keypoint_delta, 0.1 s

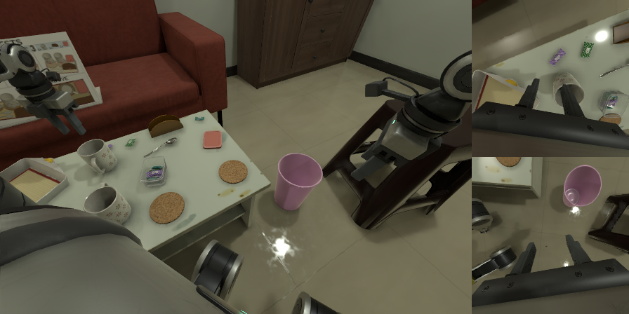R 275 300 249, -13 99 11, 66 0 75, 60. L -513 368 445, 0 100 1, 100 0 -5, 44. Base. Head 28 48. Camera 500, 0 74 67, 100 0 0

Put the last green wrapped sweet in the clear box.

R499500500501500500501500500 L500500499500500501500500501 B500500450 E499500
